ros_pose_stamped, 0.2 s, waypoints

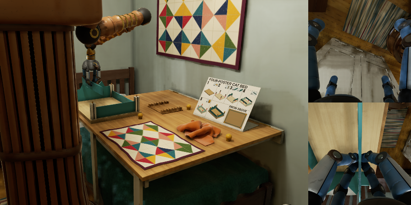R 530 -235 218, 6 2 -100, 41 91 4, 6, tips 0 -13 177, 12 1 177, 1 12 178, -12 -2 176. L 664 327 40, 0 0 -100, 0 -100 0, 195, tips 0 110 179, 110 0 179, 0 -110 179, -110 0 179. Base. Camera -1393 -290 645, 94 -20 -29, -20 -98 2
right_pose: {position: {x: 0.5303, y: -0.2354, z: 0.2185}, orientation: {x: 0.210, y: 0.977, z: 0.017, w: 0.026}}
right_gripper: {position: 0.0058}
right_thumb: {thumb_x: 0.0000, thumb_y: -0.0135, thumb_z: 0.1765}
right_index: {index_x: 0.0119, index_y: 0.0011, index_z: 0.1771}
right_middle: {middle_x: 0.0013, middle_y: 0.0119, middle_z: 0.1777}
right_ring: {ring_x: -0.0116, ring_y: -0.0018, ring_z: 0.1761}
left_pose: {position: {x: 0.6640, y: 0.3275, z: 0.0396}, orientation: {x: -1.000, y: 0.000, z: 0.000, w: 0.001}}
left_gripper: {position: 0.1954}
left_thumb: {thumb_x: 0.0000, thumb_y: 0.1097, thumb_z: 0.1788}
left_index: {index_x: 0.1098, index_y: 0.0000, index_z: 0.1788}
left_middle: {middle_x: 0.0000, middle_y: -0.1098, middle_z: 0.1788}
left_ring: {ring_x: -0.1098, ring_y: 0.0000, ring_z: 0.1788}
base: {forward: 0.0000, left: 0.0000, turn_left: 0.000}

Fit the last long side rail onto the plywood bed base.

right_pose: {position: {x: 0.5300, y: -0.2020, z: 0.2183}, orientation: {x: 0.210, y: 0.977, z: 0.018, w: 0.025}}
right_gripper: {position: 0.0000}
right_thumb: {thumb_x: 0.0020, thumb_y: 0.0075, thumb_z: 0.1625}
right_index: {index_x: -0.0191, index_y: -0.0128, index_z: 0.1531}
right_middle: {middle_x: -0.0037, middle_y: -0.0221, middle_z: 0.1507}
right_ring: {ring_x: 0.0125, ring_y: 0.0156, ring_z: 0.1581}
left_pose: {position: {x: 0.6640, y: 0.3276, z: 0.0394}, orientation: {x: -1.000, y: 0.000, z: -0.001, w: 0.001}}
base: {forward: -0.0001, left: 0.0000, turn_left: 0.000}
